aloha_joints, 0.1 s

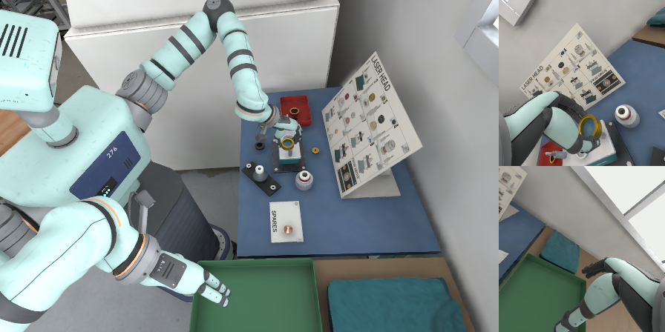R joints 118 71 -77 117 -125 99 -136, 480 -139 351, 0 0 -100, 100 0 0, 81, tips 13 -10 103, 18 89 104, 3 90 105. L joints 117 87 -115 127 -144 87 -98, 474 331 182, 0 0 -100, -78 -62 0, 34, tips 14 -14 104, 17 -61 105, 3 -60 105. Torso joints 226. Base. Camera 636 -160 801, -32 48 -82, 91 41 -11
[2.036, 1.523, -2.005, 2.212, -2.510, 1.514, -1.705, 0.42, 0.014, -0.014, 0.104, 0.017, -0.061, 0.105, 0.003, -0.060, 0.105, 2.060, 1.234, -1.349, 2.045, -2.190, 1.723, -2.371, 1.00, 0.013, -0.010, 0.103, 0.018, 0.089, 0.104, 0.003, 0.090, 0.105, 0.226, 0.000, 0.000, 0.000]

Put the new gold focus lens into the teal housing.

[2.011, 1.660, -2.034, 2.223, -2.535, 1.450, -1.783, 0.24, 0.014, -0.026, 0.102, 0.017, -0.055, 0.104, 0.004, -0.055, 0.104, 2.060, 1.232, -1.350, 2.043, -2.190, 1.723, -2.372, 1.00, 0.013, -0.010, 0.103, 0.018, 0.089, 0.104, 0.003, 0.090, 0.105, 0.226, 0.000, 0.000, 0.000]
